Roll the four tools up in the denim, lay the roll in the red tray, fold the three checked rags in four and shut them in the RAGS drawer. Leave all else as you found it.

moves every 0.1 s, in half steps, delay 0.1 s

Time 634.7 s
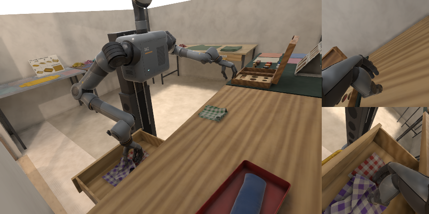C528 R440662409476592471558538572041t517518624i526575625m506575624r485575621e380575457 L615604536518598490413521545028t517475624i526431625m506431625r485431621e515555609

R502500501
hold
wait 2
R500496497503500500500
R500488497505500497500
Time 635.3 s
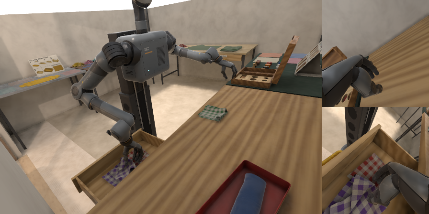C528 R440661409476593471559537572041t517518624i526575625m506575624r485575621e380575457 L615604536518598490413521545028t517475624i526431625m506431625r485431621e515555609

R498480496507500495500
R495474496508500494500
R495470496509500492500
R498470496509500492500
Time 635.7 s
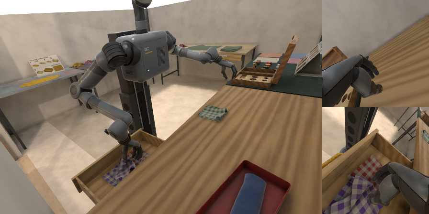C528 R440657408479595476560532573041t517518624i526575625m506575624r485575621e379573456 L615604536518598490413521545028t517475624i526431625m506431625r485431621e515555609

R498478496508500494500
R498486496507500495500
R500492497
hold
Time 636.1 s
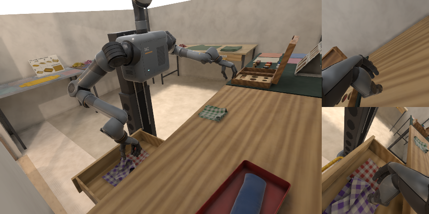C528 R439652408484597481561524575041t517518624i526575625m506575624r485575621e377571456 L615604536518598490413521545028t517475624i526431625m506431625r485431621e515555609

hold
hold
R489502488501500498500
R478502473504500495500e501502493
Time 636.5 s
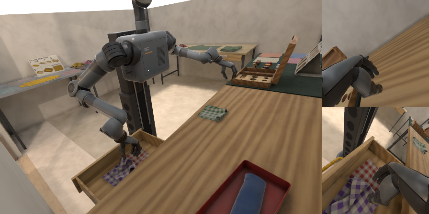C528 R439651407485597482561524575041t517518624i526575625m506575624r485575621e377571455 L615604536518598490413521545028t517475624i526431625m506431625r485431621e515555609

R465504460507500495500e502504486
R458504451508500494500
R454504449508500494500
R456504450508500494500
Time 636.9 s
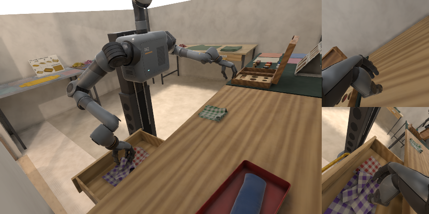C528 R431651399489598487562517576041t517518624i526575625m506575624r485575621e377571452 L615604536518598490413521545028t517475624i526431625m506431625r485431621e516555609

R458504454510500495500
R462504458508500494500
R463508461507500495500
R463514461507500495500
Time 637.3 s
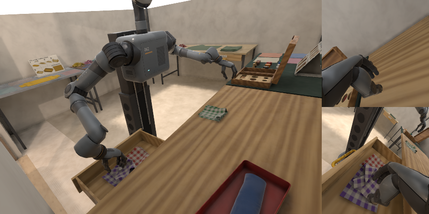C528 R423652389494600493563509577041t517518624i526575625m506575624r485575621e378571446 L615604536518598490413521545028t517475624i526431625m506431625r485431621e516555609

R463520461505500497500
R466524463504500495500
R470528470504500495500
R477528478504500498500
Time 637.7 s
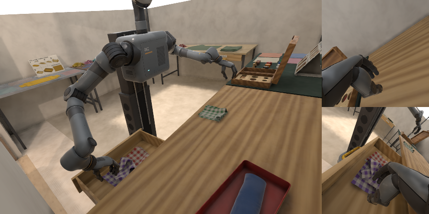C528 R415656381498600497563504577041t517518624i526575625m506575624r485575621e380573439 L615604536518598490413521545028t517475624i526431625m506431625r485431621e516555609

R488524487503500500500
R495522493501500498500
R498522499501500498500
R500522500501500498500
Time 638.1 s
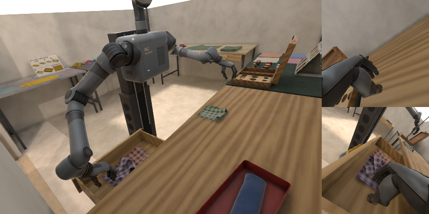C528 R413660379499600499563501577041t517518624i526575625m506575624r485575621e383575434 L615604536518598490413521545028t517475624i526431625m506431625r485431621e516555609

R498520499501500498500
R498520499501500498500
R498520499
R500518500
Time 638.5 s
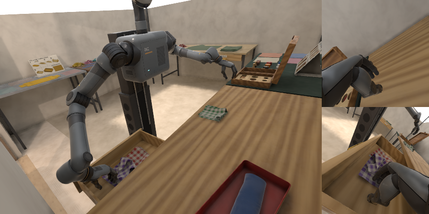C528 R413665378501600501563499577041t517518624i526575625m506575624r485575621e385577433 L615604536518598490413521545028t517475624i526431625m506431625r485431621e516555609

R500516500502500501500
R500512500
hold
R500504500
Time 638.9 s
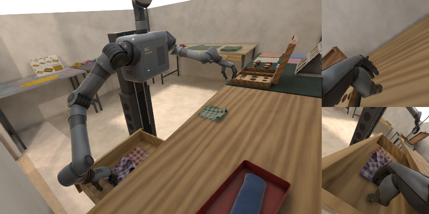C528 R412668378500600501563499577041t517518624i526575625m506575624r485575621e387578431 L615604536518598490413521545028t517475624i526431625m506431625r485431621e516555609

hold
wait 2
R503500503497500500500
R506498508493500505500
R510498513491500508500
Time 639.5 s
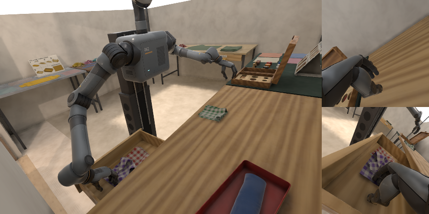C528 R413668379500600500563500578041t517518624i526575625m506575624r485575621e387578432 L615604536518598490413521545028t517475624i526431625m506431625r485431621e516555609

R513498516492500506500
R516500519495500503500
R517502520
R519502521
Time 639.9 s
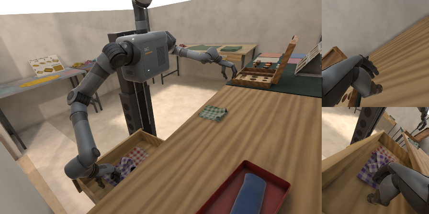C528 R415667382495600495563507577041t517518624i526575625m506575624r485575621e384577437 L615604536518598490413521545028t517475624i526431625m506431625r485431621e516555609

R519502521
R519502521
R516502519
R511502512
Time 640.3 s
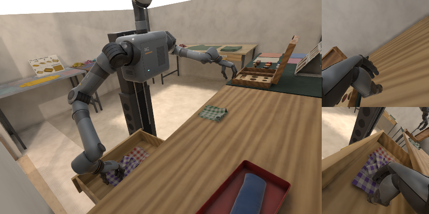C528 R419667386495600495563507577041t517518624i526575625m506575624r485575621e383577440 L615604536518598490413521545028t517475624i526431625m506431625r485431621e516555609

R505504507501500498500
R502508501505500497500
R500512500508500494500
R500512500509500492500
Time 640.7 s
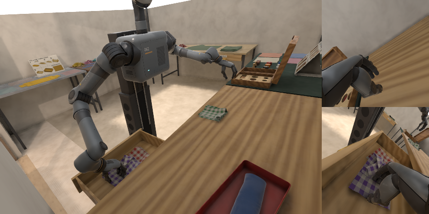C528 R421667388496600496563505577041t517518624i526575625m506575624r485575621e384578441 L615604536518598490413521545028t517475624i526431625m506431625r485431621e516555609

R498508499508500494500
hold
R500506500i500502500
hold
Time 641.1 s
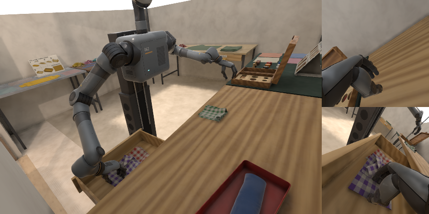C528 R421668388501600501563498578040t517518624i526574625m506575624r485575621e385579438 L615604536518598490413521545028t517475624i526431625m506431625r485431621e516555609

Rt499500500
Rt499503500i500498500m500497500r500497500
Rt499509500i499492500m500492500r501492500
Rt500502500i500499500m500499500r500495500
Rt501507499i500497500m500499500r500495500
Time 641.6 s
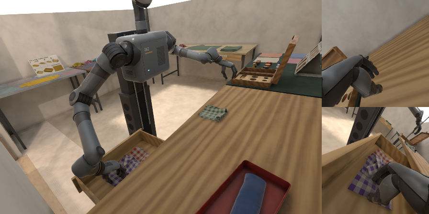C528 R421668388501600501563499578032t516522624i526571625m506570625r485570621e385579438 L615604537518598490413521545028t517475624i526431625m506431625r485431621e516555609

Rt501511498i500495499m500498499r500496500
hold
hold
Rt500504499i500497500m500498500r500498500
